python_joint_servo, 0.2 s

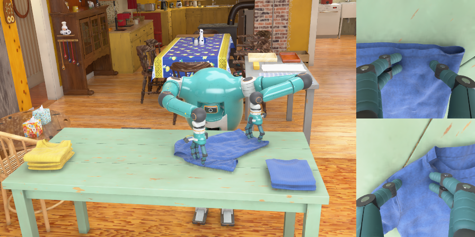R joints 123 29 -80 51 95 -89 -167, 643 -19 804, 0 -1 -100, -82 -58 0, 49, tips 0 -34 146, 12 32 147, -12 32 146. L joints 114 97 -82 140 -83 79 111, 363 262 804, -2 0 -100, 73 68 -1, 50, tips 0 34 146, 12 -33 147, -12 -33 147. Torso joints 325. Base. Camera 2314 183 1661, -92 -17 -35, -16 99 -4
right.servo_j([2.141, 0.510, -1.396, 0.887, 1.653, -1.555, -2.917])
right.gripper.move(0.049)
right.move_thumb(0.000, -0.034, 0.146)
right.move_index(0.012, 0.032, 0.147)
right.move_middle(-0.012, 0.032, 0.146)
left.servo_j([1.996, 1.698, -1.436, 2.439, -1.441, 1.371, 1.931])
left.gripper.move(0.050)
left.move_thumb(0.000, 0.034, 0.146)
left.move_index(0.012, -0.033, 0.147)
left.move_middle(-0.012, -0.033, 0.147)
torso.move(0.325)
base.move(0.000, 0.000, 0.000)

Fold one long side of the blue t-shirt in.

right.servo_j([2.138, 0.510, -1.396, 0.887, 1.650, -1.552, -2.917])
right.move_index(0.012, 0.033, 0.147)
right.move_middle(-0.012, 0.033, 0.146)
left.servo_j([1.993, 1.697, -1.437, 2.439, -1.446, 1.368, 1.932])
